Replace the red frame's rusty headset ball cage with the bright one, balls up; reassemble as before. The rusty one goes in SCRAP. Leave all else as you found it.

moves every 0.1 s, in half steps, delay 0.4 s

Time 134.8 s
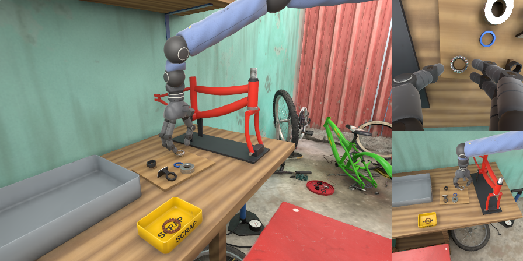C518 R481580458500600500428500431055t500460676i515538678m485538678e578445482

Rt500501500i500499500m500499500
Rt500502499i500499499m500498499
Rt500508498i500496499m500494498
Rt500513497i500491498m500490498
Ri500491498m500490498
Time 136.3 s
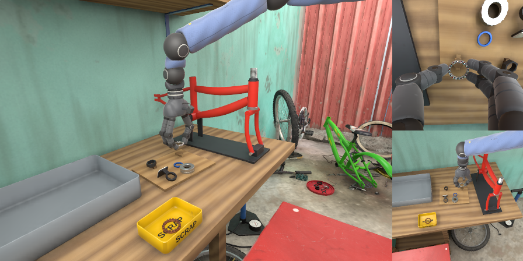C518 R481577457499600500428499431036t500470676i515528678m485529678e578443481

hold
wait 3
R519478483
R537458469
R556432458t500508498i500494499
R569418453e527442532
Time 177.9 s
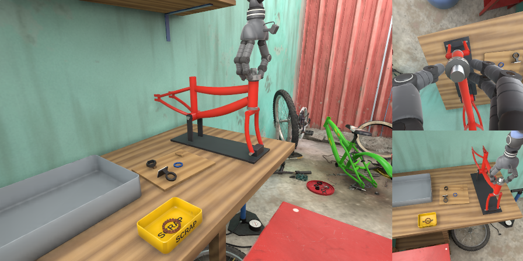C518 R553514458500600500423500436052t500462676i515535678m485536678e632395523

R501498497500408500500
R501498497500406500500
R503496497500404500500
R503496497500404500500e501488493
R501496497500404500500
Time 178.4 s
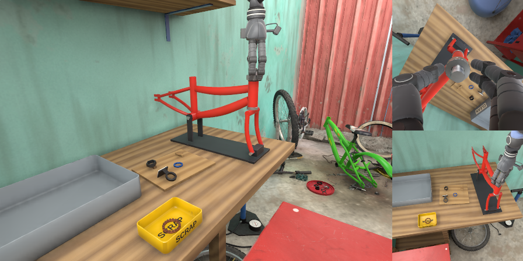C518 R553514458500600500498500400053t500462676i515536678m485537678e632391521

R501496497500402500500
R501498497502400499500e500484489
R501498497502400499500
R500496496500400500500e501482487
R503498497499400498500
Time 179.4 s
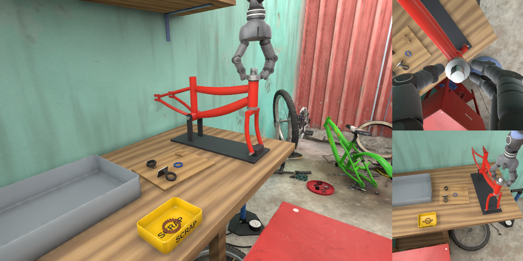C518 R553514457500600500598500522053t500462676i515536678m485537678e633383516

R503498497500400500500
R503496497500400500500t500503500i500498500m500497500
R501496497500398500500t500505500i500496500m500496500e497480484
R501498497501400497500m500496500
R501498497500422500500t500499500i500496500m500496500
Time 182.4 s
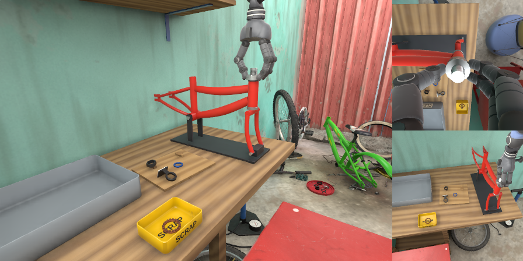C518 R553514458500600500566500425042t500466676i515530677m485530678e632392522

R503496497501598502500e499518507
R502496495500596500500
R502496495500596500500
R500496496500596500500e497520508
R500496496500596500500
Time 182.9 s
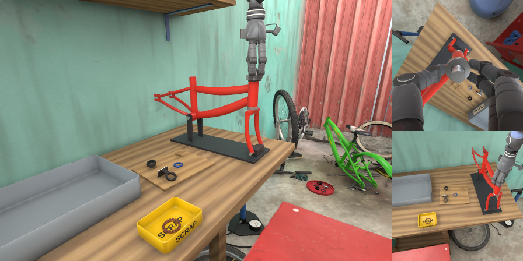C518 R553514458500600500484500401042t500466676i515530677m485530678e632395523

R500496496500598500500e498516505
R501496497500598500500
R500496496503596501500
R500496496502568499500e498512505
R500496496500530500500
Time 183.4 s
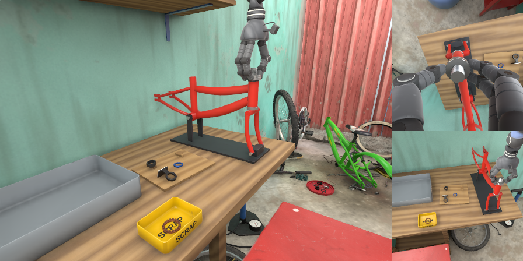C518 R553514458500600500414500449042t500466676i515530677m485530678e632399525

hold
hold
Rt500520494i500487497m500486496e502492499
R501496497500498500500t500509498i500494499m500494499e502484495
Rt500499500i500501500m500501500e503480492
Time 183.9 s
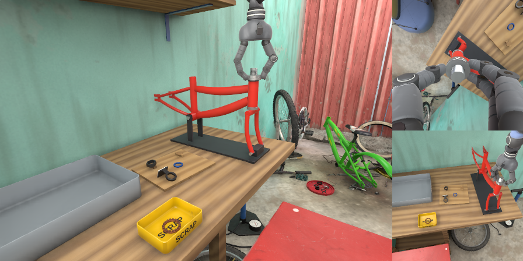C518 R553514458500600500401500514042t500466676i515530677m485530678e631402526

R501496497500490500500t500498500i500502500m500502500e503482492
R501496497500458500500t500497500i500503500m500503500e504484494
R501496497500422500500t500498500i500503500m500503500
R501498497500406500500e502488495
R501498497500404500500i500502500m500503500
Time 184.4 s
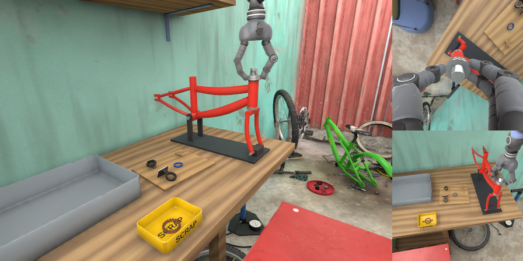C518 R553514458500600500401500514044t500465677i515531678m485531678e632399525

R503496497502404499500i500502500e501486493
R503496497502406499500
R500496496499410498500e499488494
R501498497499410498500i500501500e501502502
R501498497500408500500
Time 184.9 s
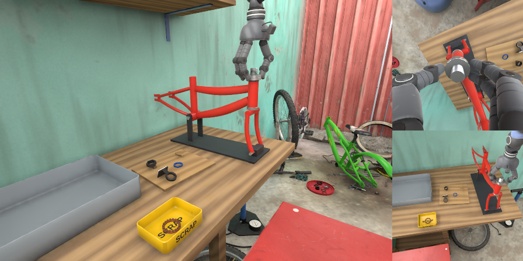C518 R553514458500600500413500451050t500462677i515535678m485535678e632394523

R501498497500404500500
R501498497500404500500e501486493
R501498497500404500500
R503496497500404500500
R503496497500400500500e500484491
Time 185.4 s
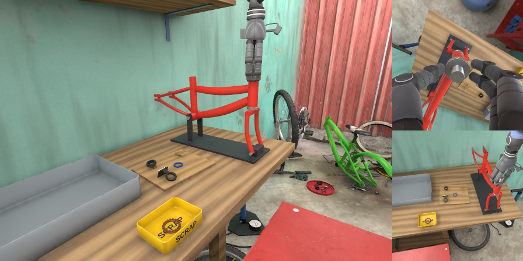C518 R553514458500600500480500402052t500462677i515536678m485536678e633392521

R501498497500398500500
R501496497502400499500
R500496496500400500500e500484489
R501496497500400500500
R504498498500400500500e502482488
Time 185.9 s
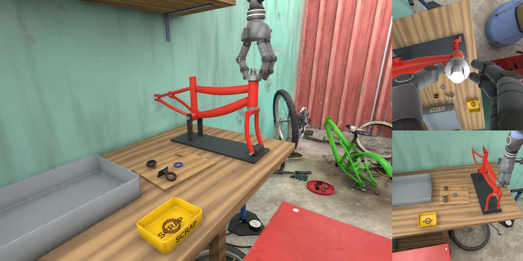C518 R553514458500600499564500423052t500462677i515536678m485536678e633387519

R503498497500398500500
R501496497500400500500e501482487
R501498497500400500500
R501496497500400500500e500482485
R503498497500400500500
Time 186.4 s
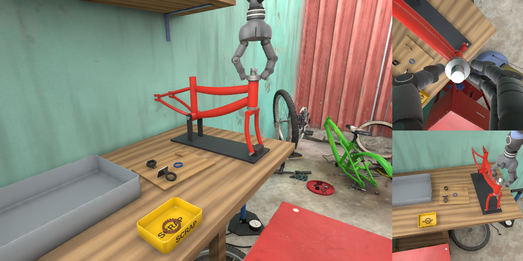C518 R553514458500600500600500505052t500462677i515536678m485536678e633382516

R503498497500400500500
R501496497500400500500e499480483
R501496497500400500500t500504500i500496500m500496500
R500496496500400500500t500505500m500495500
R501498497500400500500t500501500i500496500e496482480
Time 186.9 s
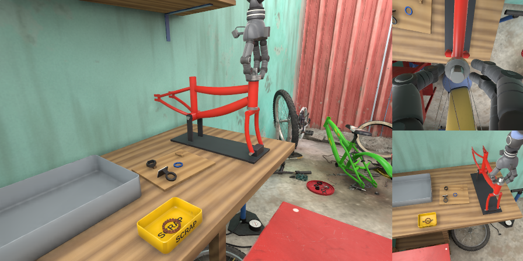C518 R553514457500600500556500583052t500462677i515536678m485536678e633376511

R502496499500426500500t500498500i500496500m500495500
R503496497500466500500t500501500i500501500m500499500e498508505
Rt500511498i500495499m500494499e498526520
Rt500520495i500488497m500488497e497530523
R501498497500526500500t500523493i500484496m500483495
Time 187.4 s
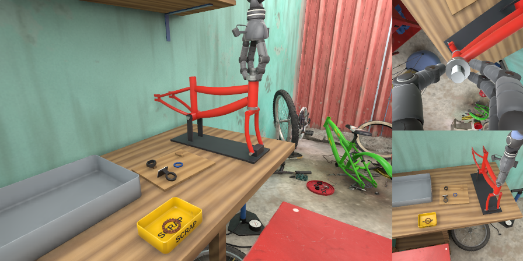C518 R553514457500600500467500595046t500464677i515533678m485533678e633370506

R499498498502566499500
R499498498502592499500t500523493i500484496m500483495
R501498497501600502500
R502498499501600502500e502526521
R502498499500600500500
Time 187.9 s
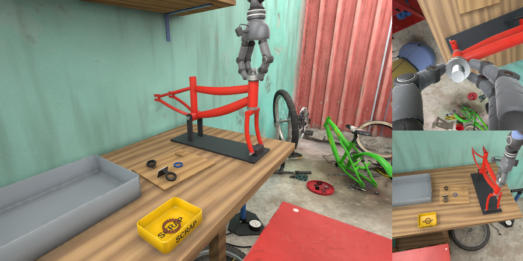C518 R553514457500600499459501591043t500466676i515531677m485531678e633373509

R501498497500600500500e497522514
R501498497501598502500
R502498499503598501500
R502498499500598500500e497524514
R502498499500598500500
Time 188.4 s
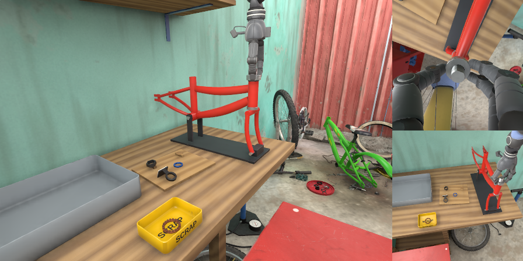C518 R553514457500600499544500590042t500466676i515531677m485530678e633380514

R502498499500598500500
R502498499500598500500e497524514
R504496498500598500500
R503498497502598499500
R504498498502598499500e495522509
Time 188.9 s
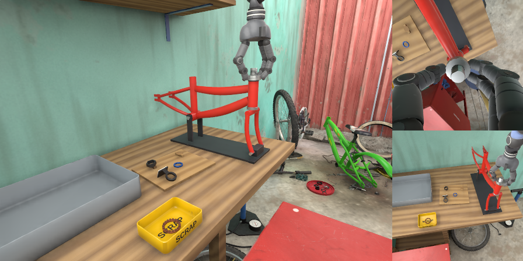C518 R553514457500600500598500521042t500466676i515531678m485530678e633385518

R503496497501598502500
R503498497501596502500e500520511
R503498497500592500500e498510505
R503496497500592500500e498502501
R503498497500594500500
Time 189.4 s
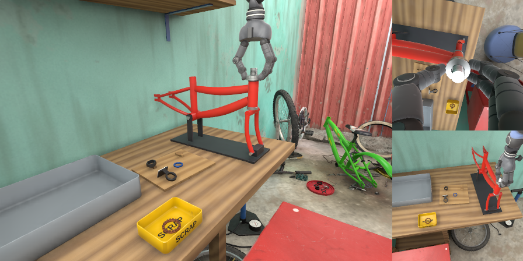C518 R553514458500600500577500436042t500466676i515531678m485531678e632390521

R503498497500596500500e499516507
R503496497500598500500
R503496497500598500500
R502496495500576500500e499516507
R502496495502538499500
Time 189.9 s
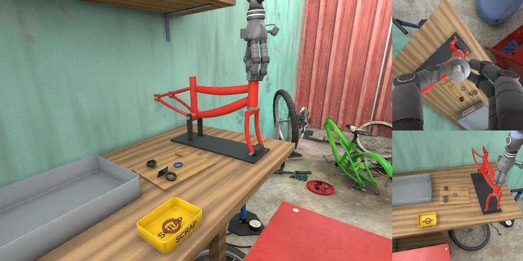C518 R553514458500600500501500400042t500466677i515531678m485530678e632392522

hold
hold
R502496495500518500500
R502496495500538500500
R502496495501546502500
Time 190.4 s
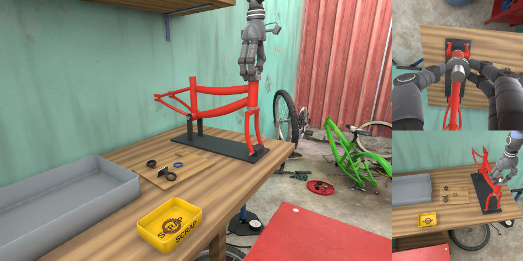C518 R553514458500600500436500423042t500466677i515531678m485531678e632395523

R500496496501546502500e500510504
R500496496500548500500
R500496496500548500500
R499498498500548500500e500500500
R500498500500546500500e502476490
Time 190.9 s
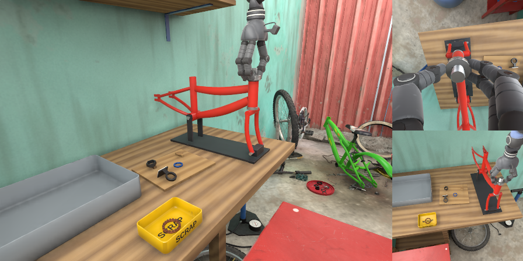C518 R553514458500600500421500439042t500466677i515530678m485531678e632397524

R501498497500488500500e501510506
hold
hold
hold
hold
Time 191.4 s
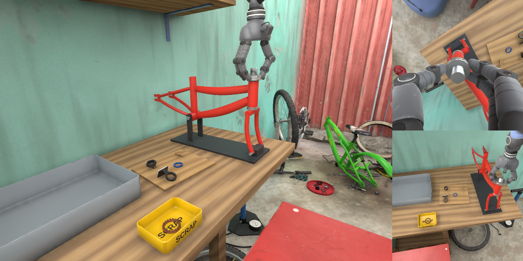C518 R553514457500600500403500477041t500467676i515529677m485530678e632395523

Rt500515496i500491498m500489498
Rt500503499i500498499m500497499
Rt500499500i500501500m500501500
Rt500498500i500502500m500502500
Rt500497500i500503500m500503500
Rt500495500i500506500m500506500
Rt500494500i500508500m500507500
Rt500496500i500506500
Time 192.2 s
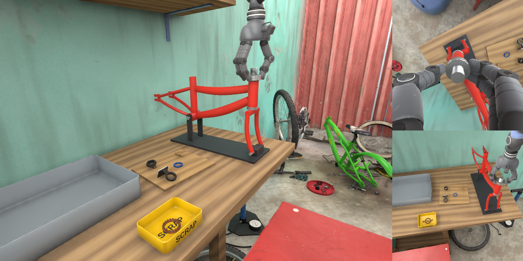C518 R553514458500600500407500464043t500466677i515530678m485531678e632398525

Rt500499500
Rm500501500
R501488497e504492498
R501464497e513456484
R500436496e523440482
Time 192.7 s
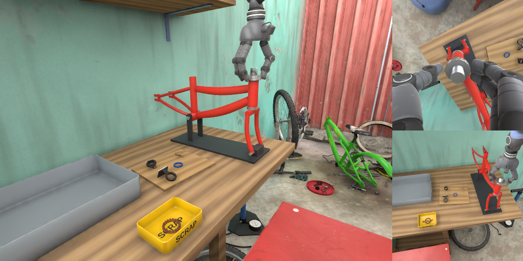C518 R553515458500600500407500464058t500459677i515539678m485539678e632398525

R501418493e523448483
R502424495502500499500
R501456497
R499486498
hold
hold
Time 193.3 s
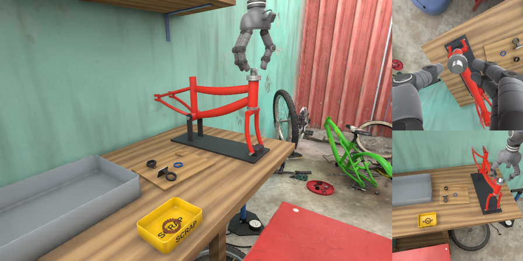C518 R553503457500600500407500464058t500459677i515539678m485539678e636388521

hold
hold
R502496495
hold
hold
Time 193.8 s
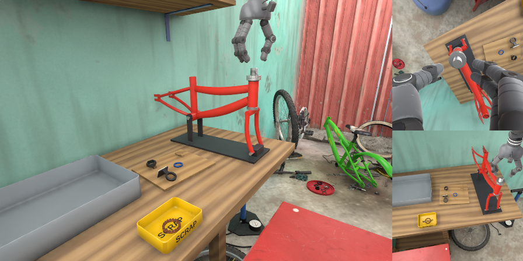C518 R553498457500600500407500464058t500459677i515539678m485539678e637385520

hold
Rt500496502i500504502m500504502
Rt500481505i500518504m500518504
Rt500466504i500536503m500533503
Rt500456498i500539500m500537500
Rt500469496i500534496m500533496
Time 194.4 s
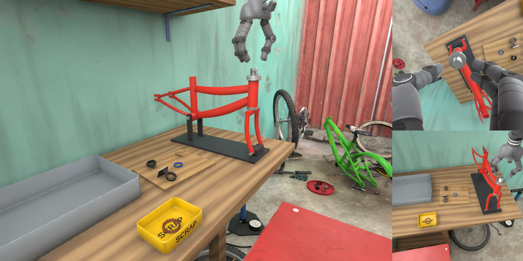C518 R553498457500600500407500464058t500459677i515539678m485540678e637385520

Rt500481495m500521496
Rt500492497
hold
Rt500501500i500499500m500499500
R488500483503498501500t500511500i500490500m500490500
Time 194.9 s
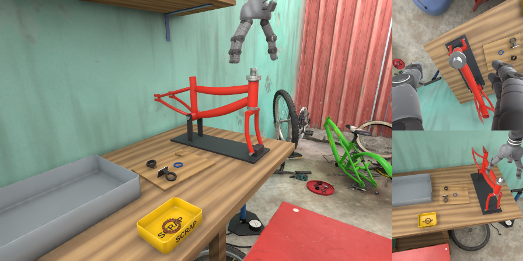C518 R553498457500600500407500464144t500415679i515582681m485580681e637385520

R472502464503496503500t500513500i500488500m500488500
R446504441506492504500t500511499i500489499m500490499e435492450
R428506424509490505500t500508499i500490499m500490499e416488427
R418508411511488506500t500507500i500489500m500489500e405492412
R412512407511488506500t500506500i500488500m500488500e404500404
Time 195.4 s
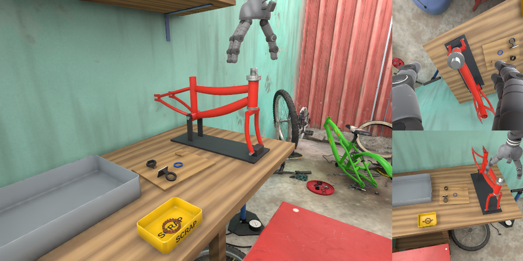C518 R551498455500600501407500463147t500415677i515584679m485583679e635385519

R413526414511488506500t500506500i500488500m500488500e407510405
R413546424510486509500t500507500i500488500m500488500e409524411
R418570442510486509500t500508500i500488500m500488500e417540425
R425586456508488509500t500509500i500488500m500488500e424552435
R430596463508488509500t500509500i500488498m500488498e431560441
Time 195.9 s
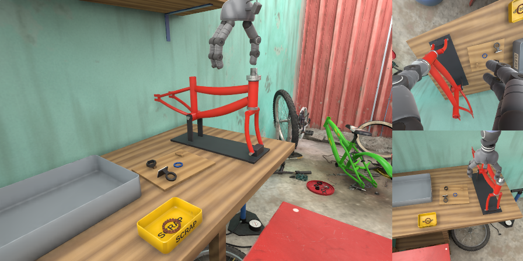C518 R530502435496599509411501454116t500428676i515566678m485566678e613382499

R430596465509486511500t500509500i500488492m500488492e433566442
R430598465509486511500t500509500i500488487m500488487e436570438
R430600465509488511500t500509500i500488485m500488485e439572435
R431598467511488510500t500511496i500496493m500496493e443574433
R431598467510486509500t500512490i500497494m500497494e445582432
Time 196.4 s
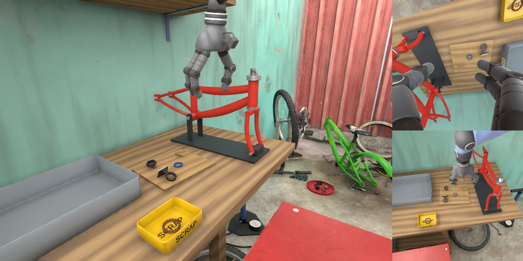C518 R509523422489598517417501444085t500440676i515548677m485548677e591392477

R431600467508486509500t500512486i500499498e451582432
R435604469509486511500t500511490i500500499m500500499
R445604474508490509500t500507499i500496498m500496498e461612456
R463602481505494507500t500497503i500500499m500499500e474636496
R483590492t500500497e485622511
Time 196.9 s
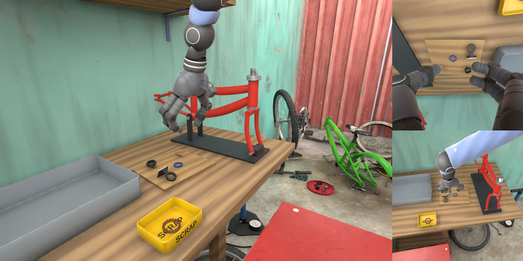C518 R489550414481595524424501435055t500457670i515534661m485534661e575410459

R498570501t500502497i500498500m500498500e491582504
R501538502t500499498i500500501m500501501e496542500
R504514498t500500497m500501500e500516500
Rt500500496e501510502
R502498499i500501500
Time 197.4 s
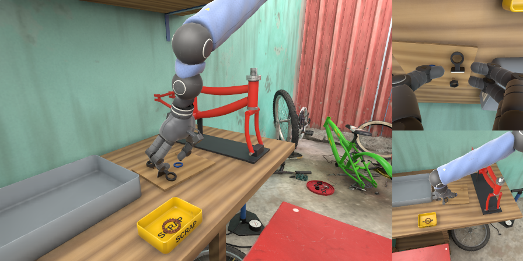C518 R478576409475593527428501431047t500464663i515533660m485533660e566438450

Rt500501499
R501508502500496500500
R499518503500492500500e502524510
R497526503500490500500e504542520
R495530504500488500500e503544518
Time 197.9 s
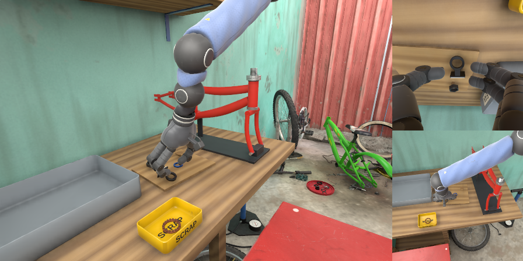C518 R478579409474593527428500431046t500465658i515533660m485533660e566442450

R496526506501488502500e501534513
R499526503501490502500i500498500m500498500e501526506
R498512501501494502500t500508500i500490500m500490500
Rt500510500i500488500m500488500
R503500497500498500500t500513500i500488500m500488500
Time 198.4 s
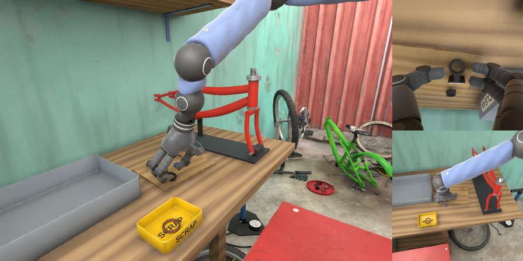C518 R477585411473593525433500426046t500465659i515533660m485533660e567448453

Rt500510500i500495500m500495500
Rt500496500i500495500m500500499
Rt500497498i500498498m500497498
Rt500500497i500496497m500495497
Rt500506497i500495498m500493498
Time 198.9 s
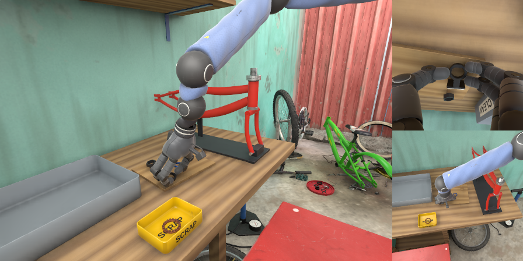C518 R477589411471593524437500422026t500474660i515522661m485524661e567451455

Rm500493498
Ri500495499
R502482499t500507497
R502462499
R499450498
R499452498
R501468497
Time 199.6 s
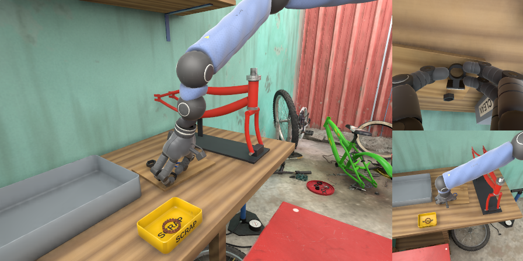C518 R477589411471593524437500422026t500472659i515519660m485522660e567451455

R501484497
hold
hold
hold
hold
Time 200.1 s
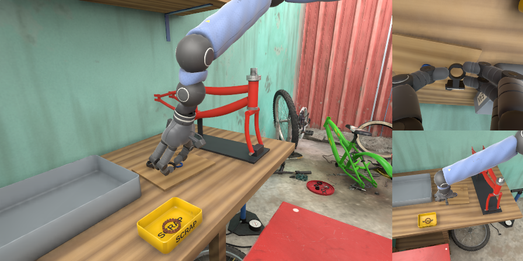C518 R477579411471593524437500422026t500472659i515518660m485522660e568445457

R502498499
R500498500
hold
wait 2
R514476503501484497500e507476517
R530452509502466495500e517448540
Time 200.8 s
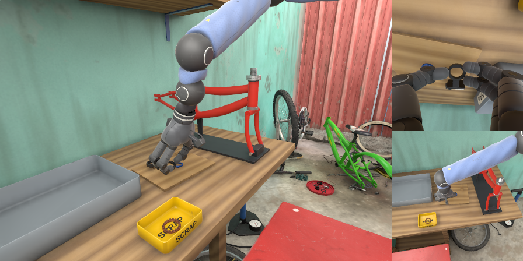C518 R477579412471593524437500422026t500472659i515518660m485522660e568445457

R545426520503446492500e531424567
R556412524504432489500e546408582
R559398527503422488500e556398585
R563394525505418487500e564400581
R561392526505418487500e567404574
R563392525504416485500e570406566
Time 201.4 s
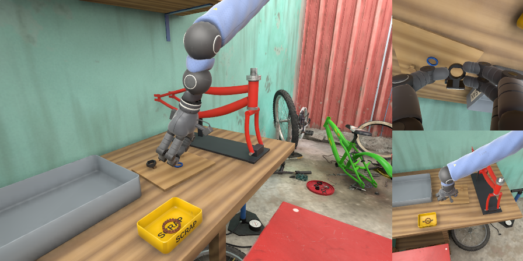C518 R482571413469593518456503410026t500472659i515518660m485522660e572434465

R561394526504416485500e568412551
R561392526504416485500e570412542
R560392524504418485500e567416530
R562392523504416485500e562416517
R563392525505416487500e559416505
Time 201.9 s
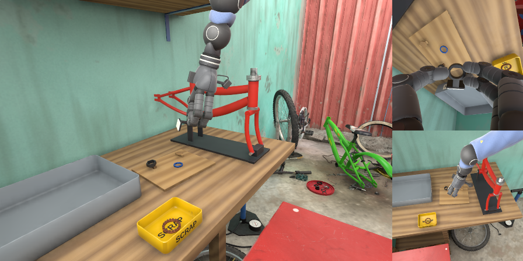C518 R498544420471596500529509405026t500472659i515518660m485522660e589406485

R561396526505416487500e555416491
R565406535507416486500
R569424544509418490500
R577446558510418493500
R584464573510418498500e566436497
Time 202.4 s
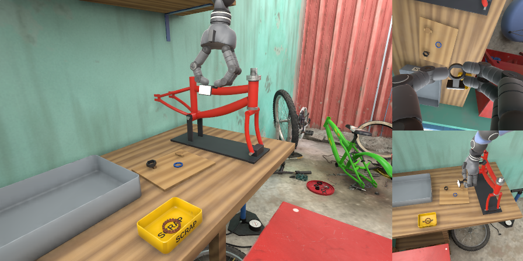C518 R513519426485598489584506445026t500472659i515518660m485522660e607382492

R589474579512416502500e574440501
R590480581510416502500e575452511
R581490572509424500500e561488541
R566504561509436500500e543528569
R540528537506462499500e511556571
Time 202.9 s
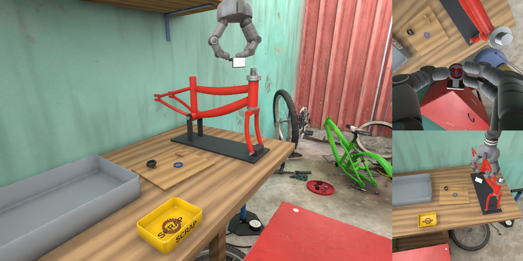C518 R534499440500600492597502526026t500472659i515518660m485522660e625362490

R514544513e484562555
R501532497e480542528
R499510494502500499500
R504494494
hold
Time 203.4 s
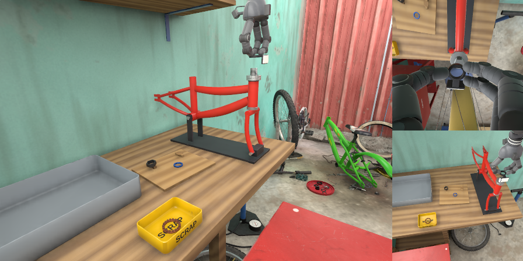C518 R553499457500600499564501577026t500472659i515518660m485522660e640361503

hold
hold
R497500499
hold
R501498497
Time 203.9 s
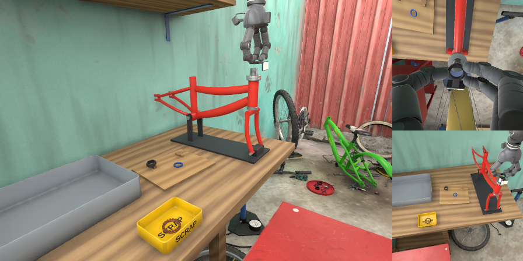C518 R553503457500600500564500577026t500472659i515518660m485522660e638366506

hold
hold
R501500497
R499504498501500502500
R499508498e494518511
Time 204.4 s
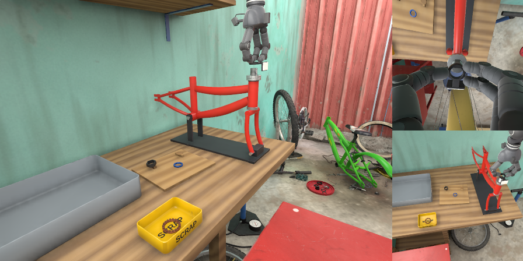C518 R553504458500600500564500577026t500472659i515518660m485522660e638366506

R501508497503502503500e493520514
R502508499e495520513
R501508497e495520513
R501508497e493526518
R501508497e493528520
